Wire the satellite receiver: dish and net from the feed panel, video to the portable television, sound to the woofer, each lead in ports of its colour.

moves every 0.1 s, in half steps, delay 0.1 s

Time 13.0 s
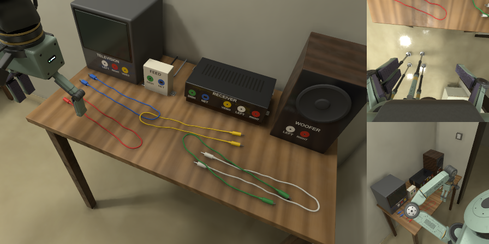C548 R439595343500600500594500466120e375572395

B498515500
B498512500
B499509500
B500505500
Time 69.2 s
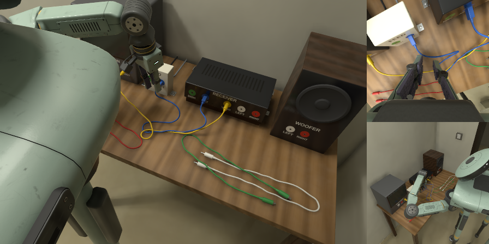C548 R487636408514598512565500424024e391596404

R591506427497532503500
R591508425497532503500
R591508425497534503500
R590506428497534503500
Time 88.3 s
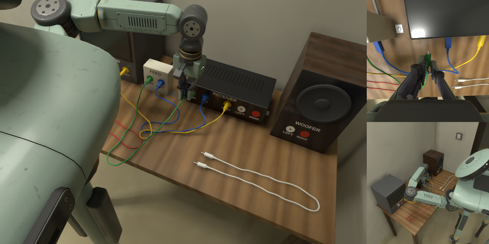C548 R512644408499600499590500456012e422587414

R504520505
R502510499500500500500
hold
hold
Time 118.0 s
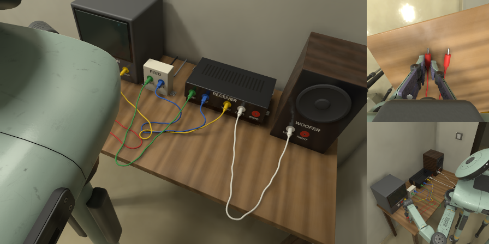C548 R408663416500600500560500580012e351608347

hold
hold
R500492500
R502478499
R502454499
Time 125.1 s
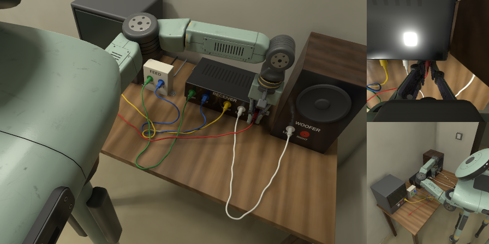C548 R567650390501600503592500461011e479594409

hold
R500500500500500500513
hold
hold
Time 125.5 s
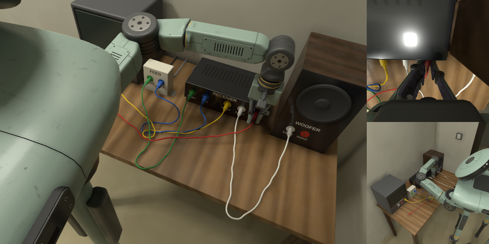C548 R567650390501600503592500461014e478593409

hold
hold
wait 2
R500490500
R497476499
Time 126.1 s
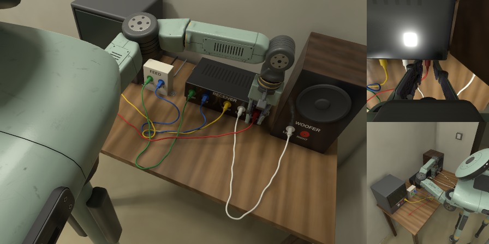C548 R567650390501600503592500461025e478593409

R486460496498498501500
R470450498498492501500
R444450504500484500500
R417456511500476500500
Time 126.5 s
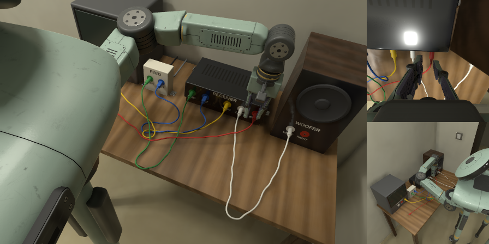C548 R563641390501600502594500465025e476590409

R398472517500472500500
R389486523501468502500
R382498527501466502500
R383506529501468502500
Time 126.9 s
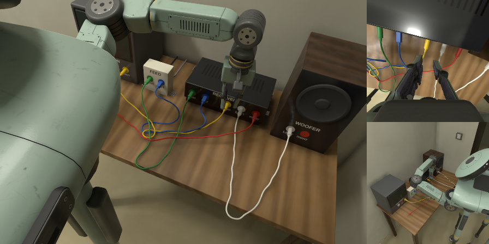C548 R542636394501600504599500485025e457584413

R381508530501468502500
R381508530503466501500
R381508530503466501500
R381510530501466502500
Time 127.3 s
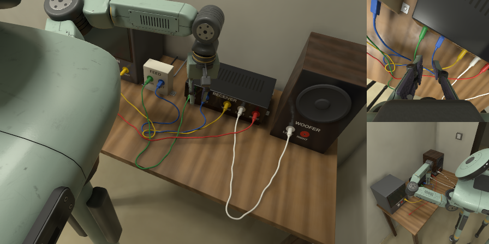C548 R517637400500600506600499509025e432583414

R383510529501466502500
R383508529501466502500
R381508530501468502500
R381508530501468502500
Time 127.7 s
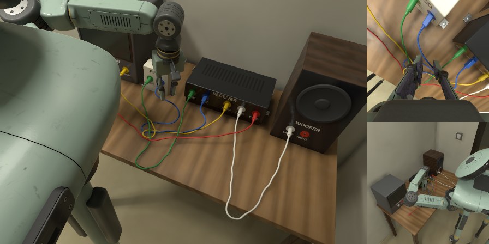C548 R493639406499600506595499532025e406584408

R381508530501466504500
R381508530501466504500
R385508528501468502500
R385508528501468502500e418510420
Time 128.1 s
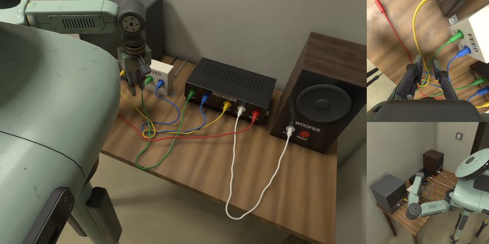C548 R468641412496600507584500554025e383587395

R381508530503466503500e426510417
R383508529503468503500e435512419
R387510528501468504500e445516426
R397514526501470504500
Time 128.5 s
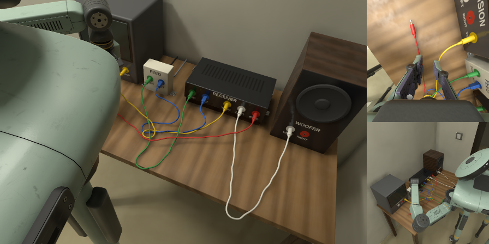C548 R443642418494600507569500572025e367590378

R420528521501478502500
R444540515501486502500
R473540507501492502500
R492530503
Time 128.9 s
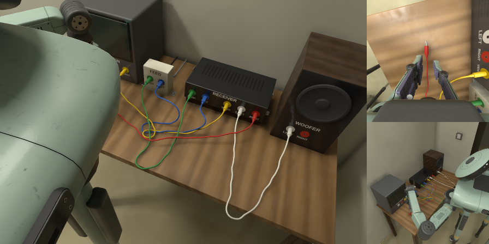C548 R428649422492600506558500581025e359595367

R500518500
hold
hold
hold
R498508501
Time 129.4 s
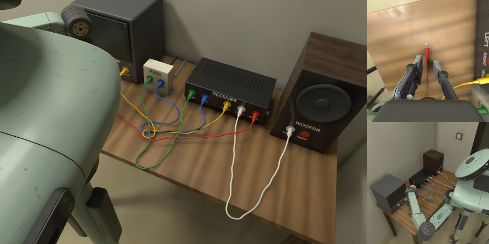C548 R427652422491599506557500582025e359597367

R496516501
R494530500500498500500
R494538500
R496538501
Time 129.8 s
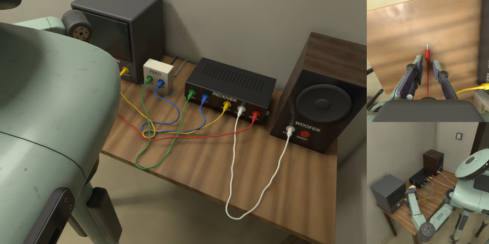C548 R427656422491599506557500582025e358599367

R498534501
R500524500
R500512500
R500506500
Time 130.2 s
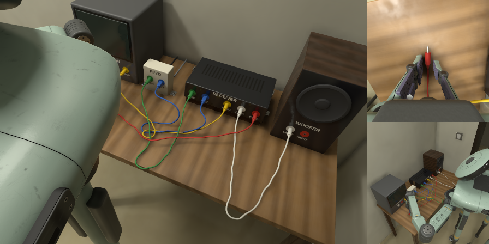C548 R426662422491599506557500582025e358602367

hold
R500506500500500500476
hold
hold
hold
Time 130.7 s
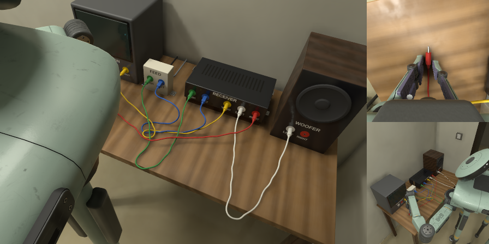C548 R426662422491599505557501582019e358602367

hold
hold
hold
hold
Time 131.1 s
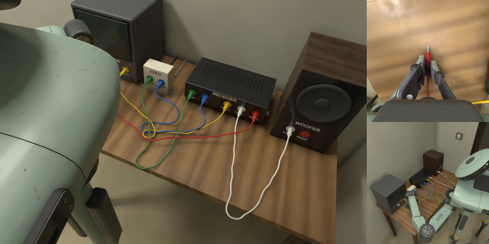C548 R426662422491599505557501582012e358602367

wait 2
R501494504
R503480503
R504456499
R511436494500502500500
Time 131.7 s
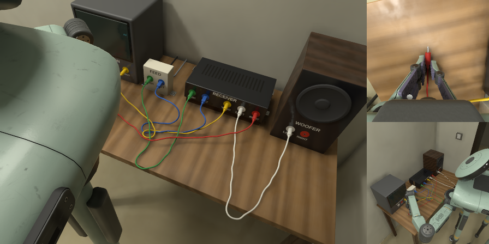C548 R426661423491599506557500582012e358601367

R528424489500508500500
R546420480500514500500
R561418473501520502500
R570418470501522502500
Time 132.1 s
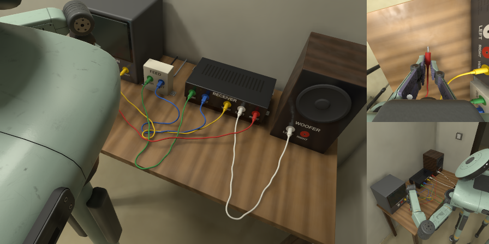C548 R432646420492599507561500579012e360593368

R580422467500524500500
R583434466498524501500
R590456461498524501500
R600476458500524500500
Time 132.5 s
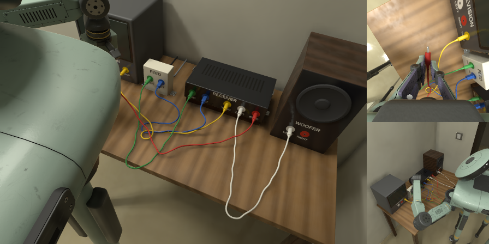C548 R447630413492599509573500568012e369583377

R606494458500524500500
R612500456500524500500e582482576
R612504456500524500500e593498583
R610504457501524497500e598494570
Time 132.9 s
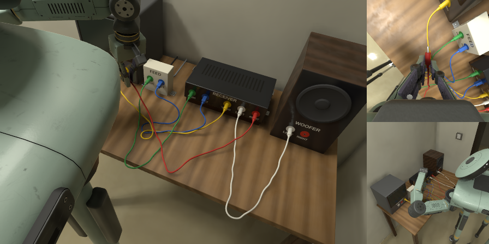C548 R470626404492599511584501554012e385576391

R612504456501524497500e611506572
R609504455502522499500e617510566
R609506455500524500500e620498548
R611504454500524500500e628504541
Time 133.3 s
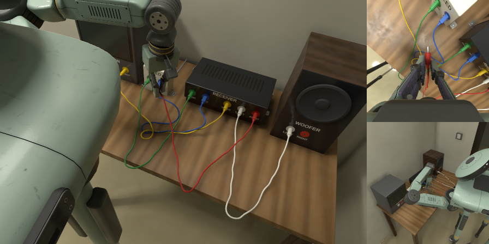C548 R492627395494599513592501539012e408576405

R610504457501524497500e630518534
R612504456501524497500e627512520
R610504457501524497500
R609502455501524497500
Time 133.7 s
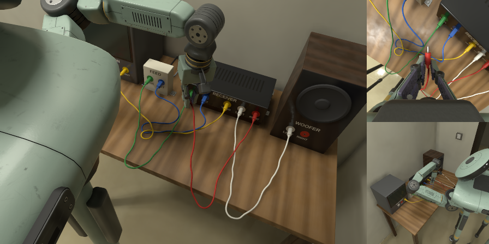C548 R516628385496599514597501522012e436578412

R612504456502524499500
R610504457502524499500
R611504458501524497500
R611502458501524497500
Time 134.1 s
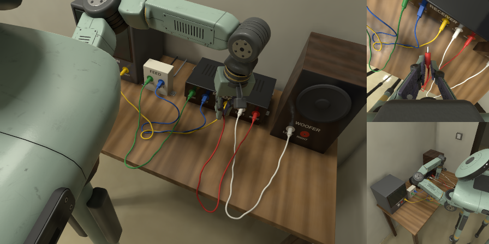C548 R539629375498599515600501505012e461577409

R611504458501524497500
R608506457501522497500
R607512462501522497500
R609522467501524497500
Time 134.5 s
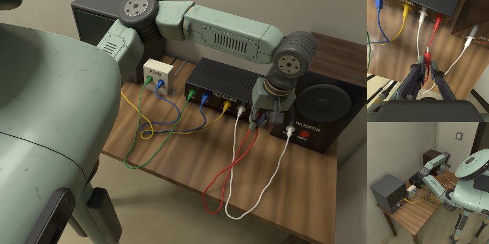C548 R562630366501599516599501488012e483579400

R602540478501524497500
R601554485501524497500
R596564491503524497500
R587562500503520497500
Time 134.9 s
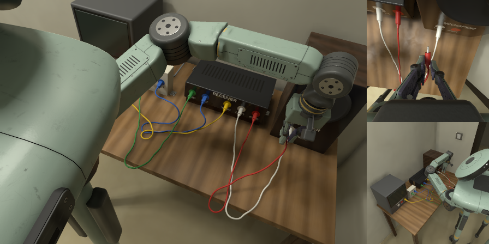C548 R584637360503599516596501472012e500585389

R566552514501514497500
R548540522501510497500
R527524523
R511512520
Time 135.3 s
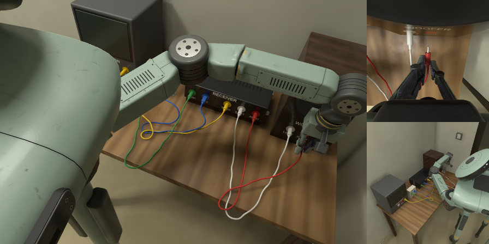C548 R598648360506599516592501461012e510593382

R504506513499500498500
hold
R499500504
R499500503
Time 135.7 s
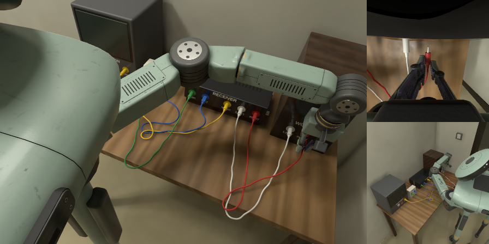C548 R600650363507598516592500460012e510594382

hold
hold
R502500506
R503500509
R502500512500502500500
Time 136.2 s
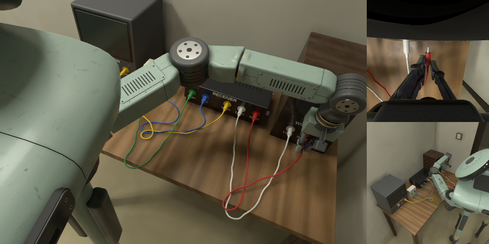C548 R600650364507598516592500460012e510594382

R502500512
R504498513
R506500513
R506500511
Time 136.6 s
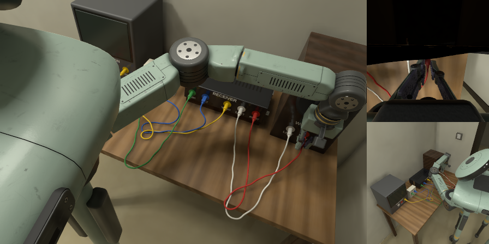C548 R601650366507598516591500459012e510595383

R503500509
hold
R502500506
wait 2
R503498508506500498500
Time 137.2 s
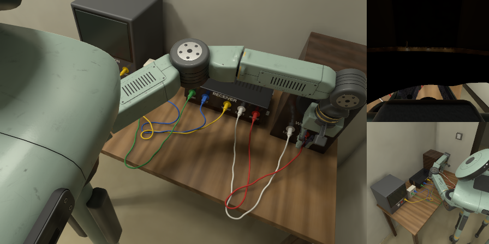C548 R601650367507599515591500459012e510595382

R506496511509500495500
R506494513509500495500
R507494515509500495500
R508496516
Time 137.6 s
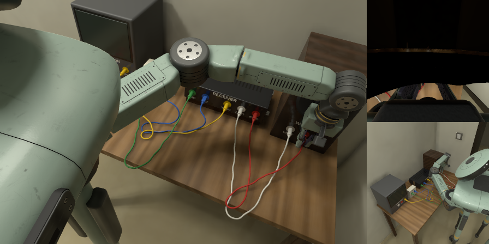C548 R601650368508598518591500459012e510594382

R508496518507500496500
R509496520507500496500
R510496522509500495500
R510498522
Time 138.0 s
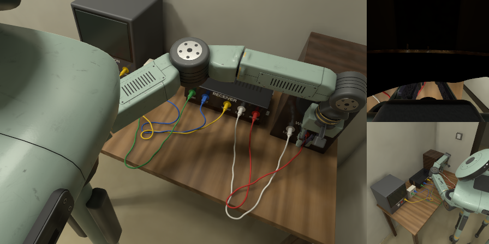C548 R602650368509597521591501459012e510594382

hold
hold
R508496518
R510496522
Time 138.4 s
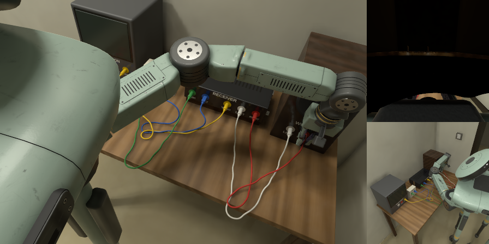C548 R602649369509597522591501459012e510594382

hold
hold
hold
R503498508
R499500498
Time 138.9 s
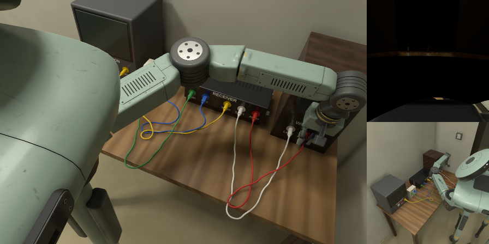C548 R603649370509597522591501459012e510594382

R499500496
hold
hold
R500500500500500500512
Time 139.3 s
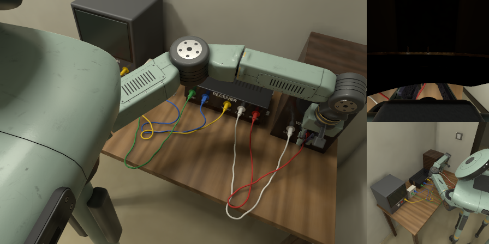C548 R602649369511597524591500459012e510593382

hold
R500500500
hold
hold
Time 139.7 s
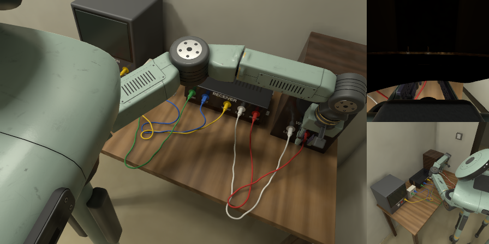C548 R602649369511597524591500459024e510593382

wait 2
R499490498
R497478492
R492460482
R485450469500500500526
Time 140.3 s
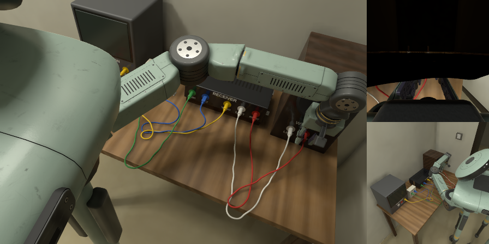C548 R602647369511597524591500459024e510592382

R476444453
R466444438
R461446427
R458448419
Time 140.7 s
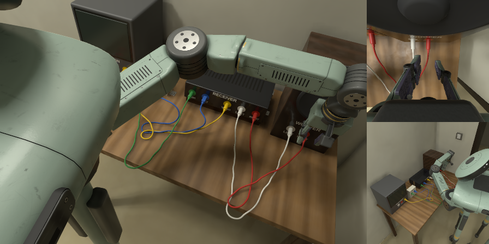C548 R597636359511596524591500459038e508586381

R456452420
R461458427
R471468444
R482480464
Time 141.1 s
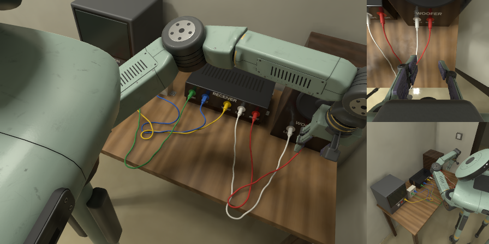C548 R589626343511596524591500459050e507579378

R490492484
hold
hold
hold
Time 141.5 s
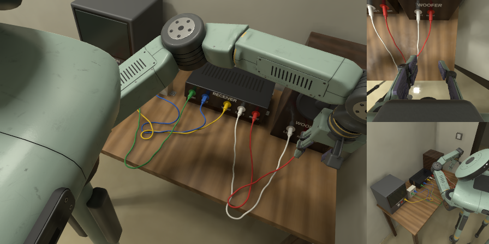C548 R586623338511597524591500459050e507577376

hold
hold
hold
hold
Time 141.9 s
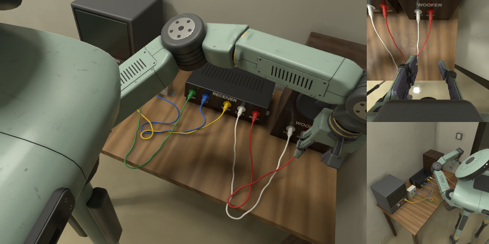C548 R586623338511597524591500459050e507577376

hold
hold
hold
hold
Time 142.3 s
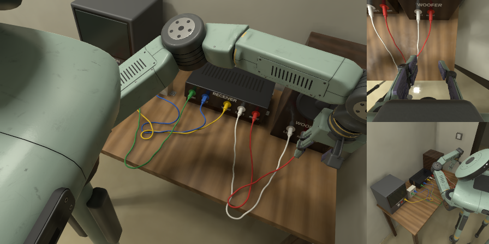C548 R586623339511597524591500459050e507577376

done
